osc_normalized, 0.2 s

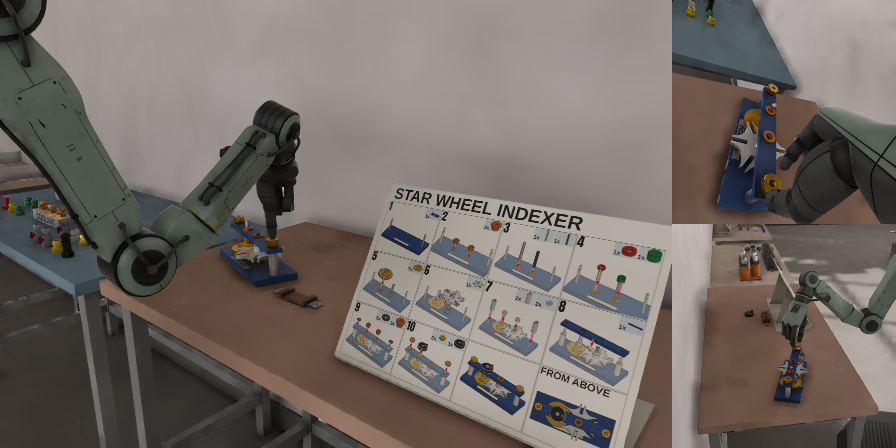R 530 209 127, 0 0 -100, 41 91 0, 16, tips 19 32 149, 20 81 150, 8 52 90, -13 49 80. Base. Camera 107 -821 442, 47 84 -27, 87 -49 -1

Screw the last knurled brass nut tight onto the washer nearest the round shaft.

[0.000, 0.000, 0.000, 0.000, 0.000, 0.000, 0.63, -0.002, -0.033, 0.007, 0.001, 0.044, 0.009, -0.003, 0.005, 0.035, 0.000, 0.000, 0.000, 0.000, 0.000, 0.000]
